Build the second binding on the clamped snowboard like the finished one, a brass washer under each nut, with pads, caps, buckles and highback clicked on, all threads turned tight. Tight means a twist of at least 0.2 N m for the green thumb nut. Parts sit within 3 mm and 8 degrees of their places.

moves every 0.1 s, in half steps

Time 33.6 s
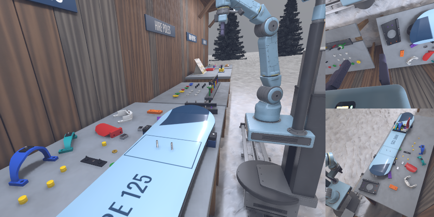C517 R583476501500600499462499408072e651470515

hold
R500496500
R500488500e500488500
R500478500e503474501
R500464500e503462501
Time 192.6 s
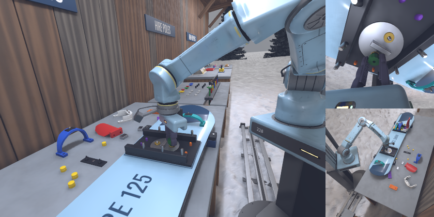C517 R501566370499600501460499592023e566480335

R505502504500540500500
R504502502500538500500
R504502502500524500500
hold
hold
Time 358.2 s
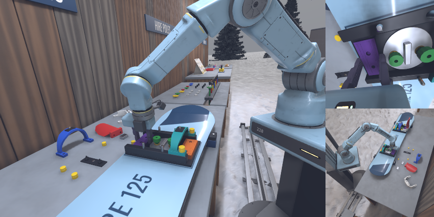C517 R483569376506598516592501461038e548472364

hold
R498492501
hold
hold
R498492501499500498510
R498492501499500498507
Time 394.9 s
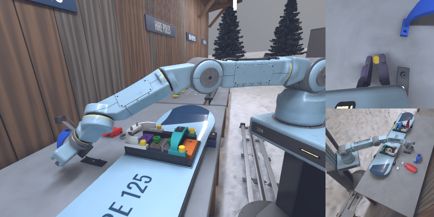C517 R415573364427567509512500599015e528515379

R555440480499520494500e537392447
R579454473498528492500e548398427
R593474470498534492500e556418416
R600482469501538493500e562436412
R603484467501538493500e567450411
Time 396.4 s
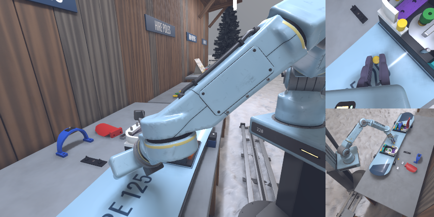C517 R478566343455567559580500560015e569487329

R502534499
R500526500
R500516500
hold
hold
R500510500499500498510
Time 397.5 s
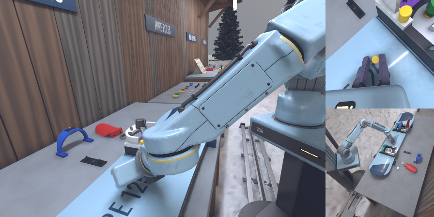C517 R478571343455567559579500561022e568490328

R508482493
R513478486
R511484487
R505490493
hold
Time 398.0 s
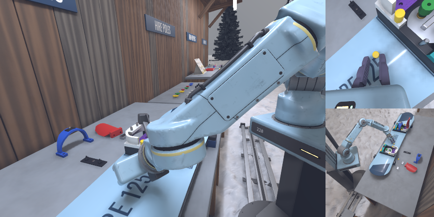C517 R481566341455567559580500561022e570487327

R500500500
hold
hold
R498472504
R492444509500498500505
R476434527500494500500
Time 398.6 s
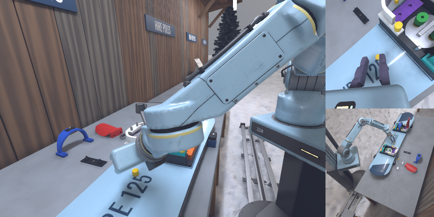C517 R479559342454567558579500562028e571483329

R461446545499492498500
R445468561499490498500
R438492572499486498500e457492543
R432506578499484498500e449500548
R432508578497484499500e446502554
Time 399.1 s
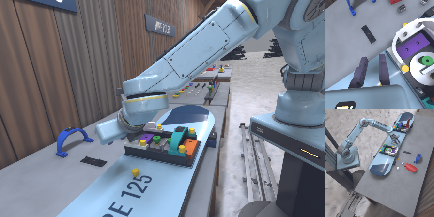C517 R463554360449569552571499570027e561478340

R431510576497486499500e446506558
R429510577497486499500e445512561
R431510576497484499500
R432508575500484500500
R432508578500484500500
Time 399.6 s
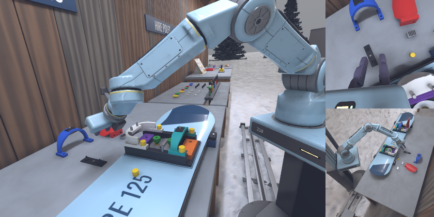C517 R445557381444570544561499579027e547481358

R429510577500484500500
R431508576498484501500
R432510575498484501500
R434520574500486500500
R441534566501488502500
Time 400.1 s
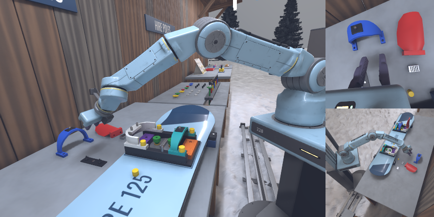C517 R426561402439570536550499587027e534490381

R456550548499490503500
R472560532498492501500
R485560513500496500500
R494554506
R498532501
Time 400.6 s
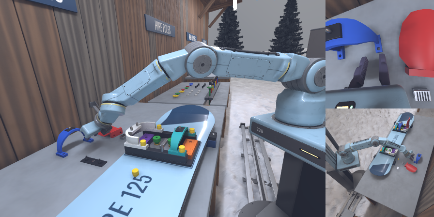C517 R421576408437570533546499589027e528504390

R500510500
hold
hold
R489510513
R478520526499500498500
R475526525
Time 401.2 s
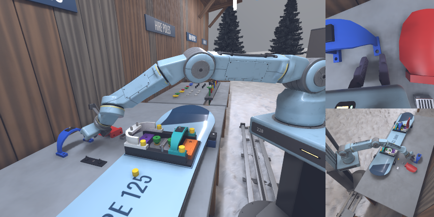C517 R419578411437571533546499589027e526510393

R479520512
R488512502
hold
hold
R500498500500500500482
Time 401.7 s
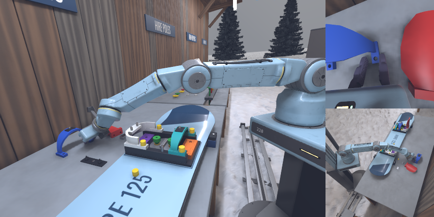C517 R416581412437571533546499589027e525518396

hold
hold
hold
hold
hold
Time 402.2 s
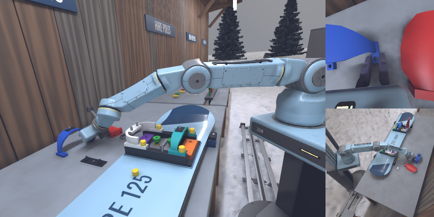C517 R416581412438571533546499589017e525518396

hold
hold
R500470500
R502440499
R505420493
R512418489498502501500
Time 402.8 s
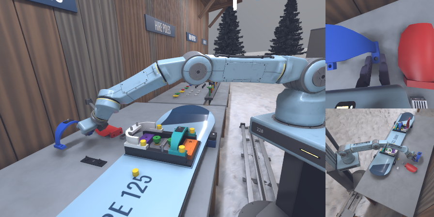C517 R416570412437571533546499589017e526509396

R526422476500504500500
R540430461500506500500
R556446445499508498500
R569464435499510498500
R579480428499512498500e549434412
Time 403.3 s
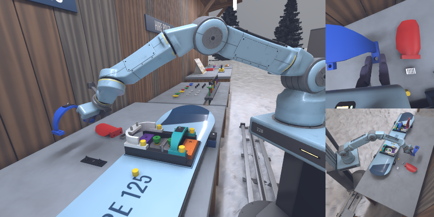C517 R428554401440571536551500586017e535485383

R581490424499514498500e552448409
R579494425499514498500e552458413
R579494425499512498500e553464419
R578494426499512498500
R579496425499514498500
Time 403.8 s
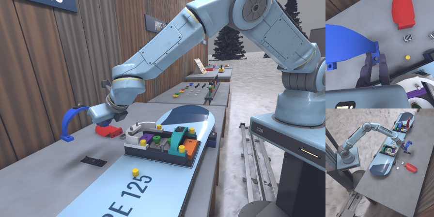C517 R449551381444572542560500580017e549474361

R579494425500514500500
R579494425502512499500
R578494423502512499500
R578494426500512500500
R579494425500512500500
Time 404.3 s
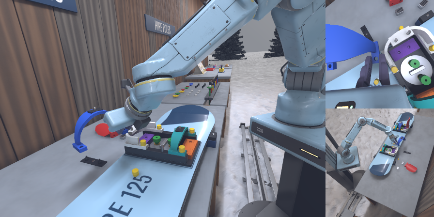C517 R471549361449572548569500572017e565468344

R579492425500512500500
R577494424502512499500e562498451
R576496427502512499500
R572506429503512501500
R569516435501512502500
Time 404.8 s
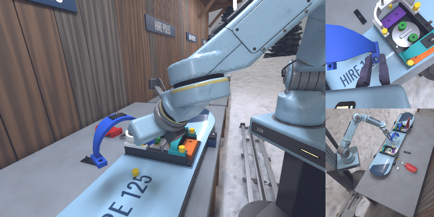C517 R492548341455571554577500564017e581467332

R554536449500508500500
R534550467500504500500
R516564484
R506570494500502500500
R500562500
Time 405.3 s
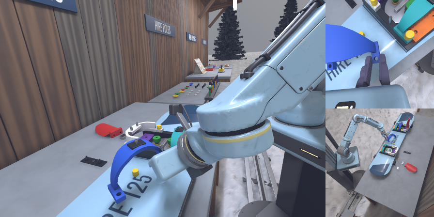C517 R500562333457571556580500561017e584476324

R498546501
R500534500
R500526500
R500514500
hold
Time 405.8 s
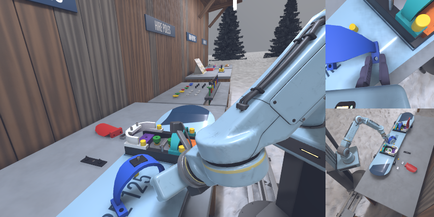C517 R500570333457571556580500561017e582481322

hold
R500506500500500500510
R500506500500500500507
hold
hold
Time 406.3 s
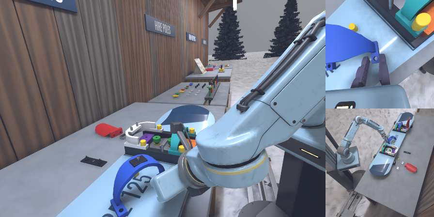C517 R500571333457570556580500560024e582482322

R501498497
R506488494
R509478488e519490496
R513474483e522490494
R512480484e515488498
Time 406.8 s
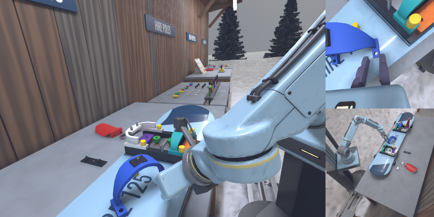C517 R503566330457571556580501561024e586480321

Re505492502
R502498499
hold
hold
R500470500
R499438498498502501500
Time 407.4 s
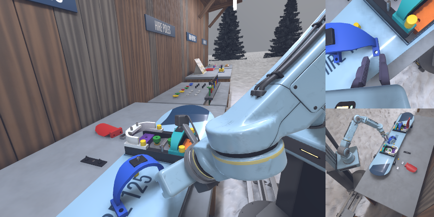C517 R503563329457571556580500561024e587477322

R495418498489508504500
R489418497481518506530
R484428495470532508500
R482448492462540510500
R479462491457546509500
